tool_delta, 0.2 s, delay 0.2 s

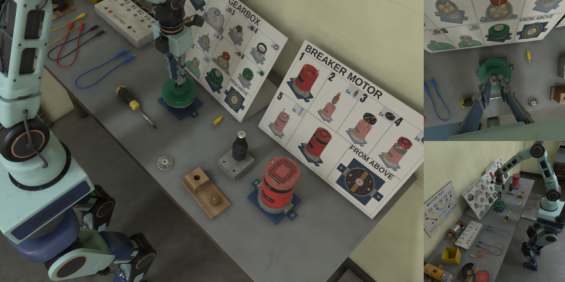R -106 875 813, 0 100 0, 73 0 -68, 21. Base. Camera 1005, 0 84 55, 100 0 0

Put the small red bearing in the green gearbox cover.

R497501504500500500480 B500500500
